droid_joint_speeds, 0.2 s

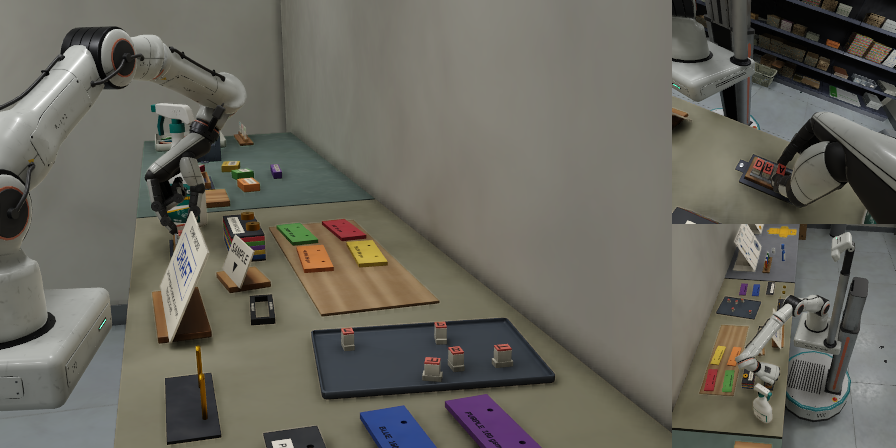R joints -66 51 59 -25 124 -160, 254 529 60, 14 -29 -95, -99 -13 -11, 4, tips 21 48 176, 23 84 178, 9 64 89, -15 61 79, -31 60 72. Torso joints 496. Base. Camera 519 -1075 464, 4 97 -25, 100 -5 -3

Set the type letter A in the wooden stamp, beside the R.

[0.22, -0.19, 0.42, 0.61, -0.41, -0.32, 1.00, 0.000, 0.000, 0.000, 0.000, 0.000, 0.000, 0.000, 0.000, 0.000, 0.000, 0.000, 0.000, 0.000, 0.000, 0.000, 0.000, 0.000, 0.000, 0.00]
